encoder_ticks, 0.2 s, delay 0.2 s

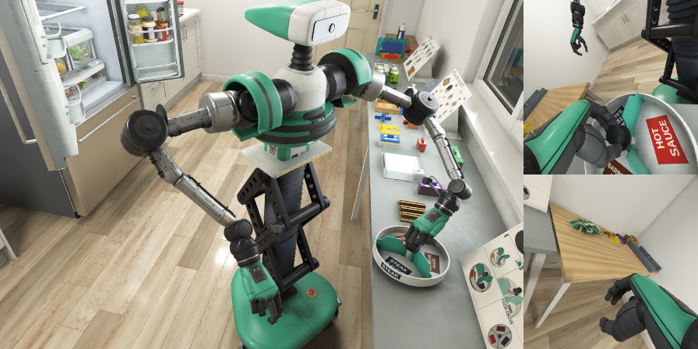R joints 38 99 -85 125 -8 -34 105, 349 -405 137, 18 -3 -98, 97 -17 18, 29, tips 15 25 124, 23 69 125, 7 69 126, -10 40 66, -22 39 60. L joints 65 46 -92 78 119 -57 -86, 442 160 98, 0 -3 -100, 18 98 -3, 25, tips 15 -24 124, 24 -66 125, 7 -63 125, -10 -43 56, -22 -41 51. Torso joints 398. Base. Camera 739 -776 943, -62 53 -58, 64 77 2
2481,3176,1082,3474,1960,1663,3240,29,15,25,124,23,69,125,7,69,126,-10,40,66,-22,39,60,2790,2576,1003,2937,3397,1402,1067,25,15,-24,124,24,-66,125,7,-63,125,-10,-43,56,-22,-41,51,398,0,0,2048

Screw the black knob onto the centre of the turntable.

2481,3175,1082,3473,1960,1663,3240,29,15,25,124,23,69,125,7,69,126,-10,40,66,-22,39,60,2801,2464,1019,2790,3392,1189,832,11,15,-47,117,22,-54,121,6,-54,121,-10,-43,56,-21,-41,51,398,0,0,2048
